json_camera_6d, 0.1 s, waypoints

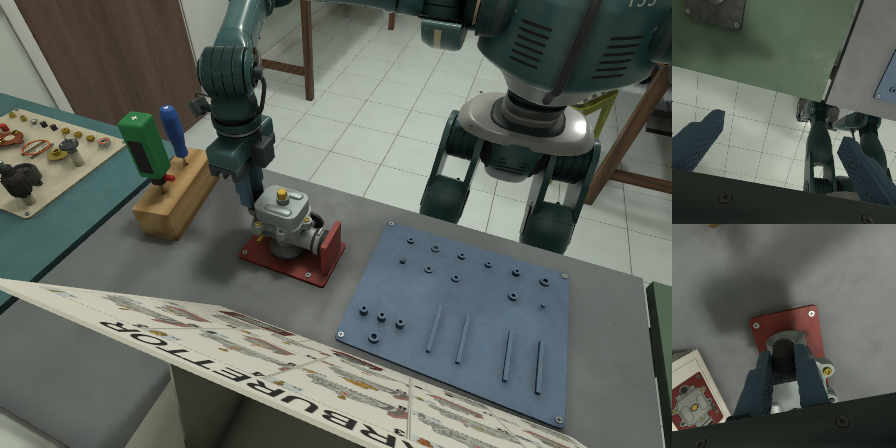R -139 -50 661, -1 69 72, 39 -67 64, 21. L 642 -53 403, 0 68 73, -93 -27 25, 110. Base. Camera 563, 0 -68 -73
{"right": {"position": [-0.139, -0.050, 0.661], "rotation": [-0.922, -0.285, 0.262, 0.387, -0.666, 0.638], "gripper": 0.021}, "left": {"position": [0.642, -0.053, 0.403], "rotation": [-0.372, 0.677, -0.636, -0.928, -0.274, 0.251], "gripper": 0.110}, "base": [0.000, 0.000, 0.000]}

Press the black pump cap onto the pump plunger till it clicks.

{"right": {"position": [-0.139, -0.046, 0.665], "rotation": [-0.922, -0.283, 0.264, 0.387, -0.674, 0.630], "gripper": 0.000}, "left": {"position": [0.642, -0.053, 0.402], "rotation": [-0.372, 0.677, -0.635, -0.928, -0.274, 0.251], "gripper": 0.110}, "base": [0.000, 0.000, 0.000]}
